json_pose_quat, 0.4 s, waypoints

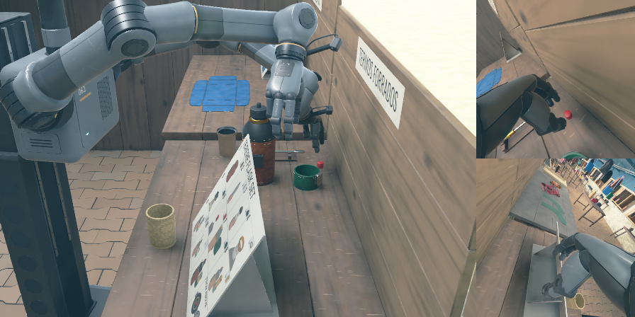R 639 -140 348, 4 2 -100, -22 -98 -3, 64, tips 16 7 123, 27 87 125, 6 87 125, -13 41 66. L 703 314 93, 23 1 -97, -9 -100 -3, 36, tips 17 -21 124, 26 -73 125, 6 -73 124, -13 -40 67. Base. Camera 696 -1082 750, -16 88 -46, 98 17 -1
{"right": {"position": [0.639, -0.140, 0.348], "rotation": [0.014, -0.994, 0.111, -0.019], "gripper": 0.064, "thumb": [0.016, 0.007, 0.123], "index": [0.027, 0.087, 0.125], "middle": [0.006, 0.087, 0.125], "ring": [-0.013, 0.041, 0.066]}, "left": {"position": [0.703, 0.314, 0.093], "rotation": [0.012, -0.992, 0.048, -0.114], "gripper": 0.036, "thumb": [0.017, -0.021, 0.124], "index": [0.026, -0.073, 0.125], "middle": [0.006, -0.073, 0.124], "ring": [-0.013, -0.040, 0.067]}, "base": [0.000, 0.000, 0.000]}

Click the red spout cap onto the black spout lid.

{"right": {"index": [0.027, 0.087, 0.124], "ring": [-0.013, 0.040, 0.066]}, "left": {"position": [0.708, 0.336, 0.064], "rotation": [-0.010, -0.992, 0.063, -0.105], "index": [0.026, -0.073, 0.124], "middle": [0.006, -0.072, 0.124]}}
